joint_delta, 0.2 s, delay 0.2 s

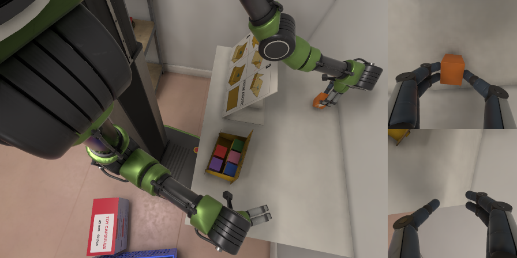R joints 13 -17 120 7 -96 -47, 446 -209 153, 62 44 -65, 53 38 76, 48, tips 0 -33 145, 12 33 146, -12 33 146. L joints 9 35 45 -40 -76 -91, 650 384 70, 0 -1 -100, 1 100 -1, 37, tips 0 26 144, 12 -28 146, -12 -28 146. Torso joints 739. Base. Camera 255 -287 844, -12 37 -92, 94 35 2

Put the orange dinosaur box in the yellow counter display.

R501500500500500499501t500501500i500500500m500500500 L454416771512346392485t500491498i500509498m500508498 B500500500
